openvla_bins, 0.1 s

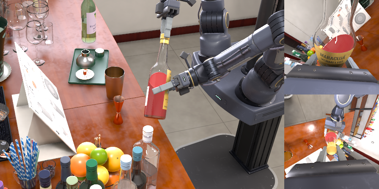R 84 -216 1730, -13 99 -10, 31 -6 -95, 31. L 50 -9 1711, -93 37 -1, 3 10 99, 78. Base. Camera 1294, 6 -78 -62

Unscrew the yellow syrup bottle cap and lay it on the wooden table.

128 128 128 134 87 132 0 128 128 128 127 134 127 159 128 128 128
